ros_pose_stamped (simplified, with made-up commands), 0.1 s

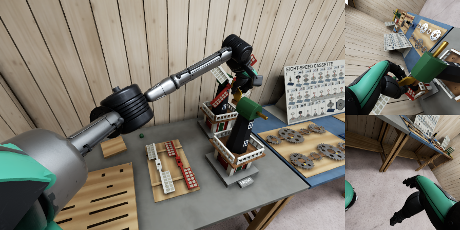R 115 -449 791, 1 1 -100, 100 0 1, 96, tips 15 -12 123, 21 106 124, 4 106 125, -13 107 122, -28 104 102. L 686 81 1197, 31 30 -90, -74 67 -3, 16, tips 15 -31 124, 24 -62 125, 6 -63 125, -10 -42 59, -22 -40 52. Base. Head 29 34. Camera 84 42 1467, 72 40 -57, 48 -88 -1
right_pose: {position: {x: 0.1151, y: -0.4489, z: 0.7913}, orientation: {x: -0.707, y: -0.708, z: -0.007, w: 0.000}}
right_gripper: {position: 0.0960}
right_thumb: {thumb_x: 0.0150, thumb_y: -0.0121, thumb_z: 0.1230}
right_index: {index_x: 0.0211, index_y: 0.1057, index_z: 0.1242}
right_middle: {middle_x: 0.0040, middle_y: 0.1064, middle_z: 0.1253}
right_ring: {ring_x: -0.0125, ring_y: 0.1068, ring_z: 0.1216}
right_little: {little_x: -0.0281, little_y: 0.1044, little_z: 0.1022}
left_pose: {position: {x: 0.6863, y: 0.0807, z: 1.1971}, orientation: {x: -0.400, y: 0.889, z: 0.075, w: 0.208}}
left_gripper: {position: 0.0161}
left_thumb: {thumb_x: 0.0146, thumb_y: -0.0314, thumb_z: 0.1245}
left_index: {index_x: 0.0236, index_y: -0.0624, index_z: 0.1253}
left_middle: {middle_x: 0.0059, middle_y: -0.0626, middle_z: 0.1251}
left_ring: {ring_x: -0.0102, ring_y: -0.0421, ring_z: 0.0592}
left_little: {little_x: -0.0222, little_y: -0.0405, little_z: 0.0523}
base: {forward: 0.0000, left: 0.0000, turn_left: 0.000}
head: {pan: 0.499, tilt: 0.600}

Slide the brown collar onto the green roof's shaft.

right_pose: {position: {x: 0.1152, y: -0.4489, z: 0.7914}, orientation: {x: -0.707, y: -0.708, z: -0.006, w: 0.000}}
right_thumb: {thumb_x: 0.0149, thumb_y: -0.0120, thumb_z: 0.1231}
right_index: {index_x: 0.0211, index_y: 0.1056, index_z: 0.1243}
right_middle: {middle_x: 0.0039, middle_y: 0.1063, middle_z: 0.1253}
right_ring: {ring_x: -0.0126, ring_y: 0.1067, ring_z: 0.1216}
right_little: {little_x: -0.0282, little_y: 0.1043, little_z: 0.1022}
left_pose: {position: {x: 0.6855, y: 0.0802, z: 1.1988}, orientation: {x: -0.400, y: 0.889, z: 0.075, w: 0.208}}
left_gripper: {position: 0.0156}
left_thumb: {thumb_x: 0.0146, thumb_y: -0.0334, thumb_z: 0.1245}
left_index: {index_x: 0.0236, index_y: -0.0628, index_z: 0.1253}
left_middle: {middle_x: 0.0058, middle_y: -0.0625, middle_z: 0.1252}
left_ring: {ring_x: -0.0102, ring_y: -0.0401, ring_z: 0.0662}
left_little: {little_x: -0.0212, little_y: -0.0395, little_z: 0.0593}
base: {forward: 0.0000, left: 0.0001, turn_left: 0.000}
